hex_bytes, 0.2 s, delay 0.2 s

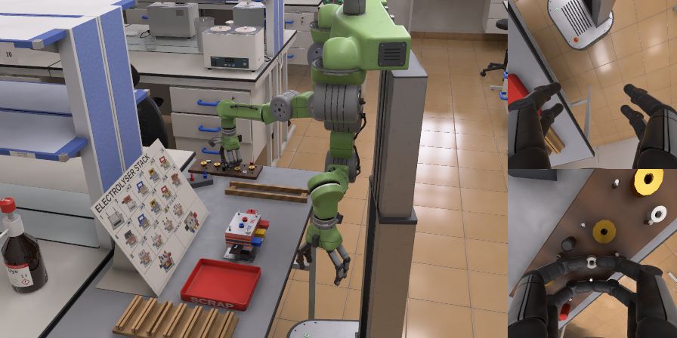R -133 1064 2003, 0 100 0, -44 0 90, 10, tips 18 -13 130, 18 12 130, -18 6 128, -18 -6 128. L 154 945 1162, 0 100 0, 79 0 -62, 93, tips 18 54 147, 18 -54 147, -18 -55 146, -18 55 147. Base. Camera 1076, -2 48 88, 100 4 0

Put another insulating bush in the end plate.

84E7546F67FF775663FFF80080080080080E806800800800800800800800800800800800800436800800800800800800800800800800800800800800800
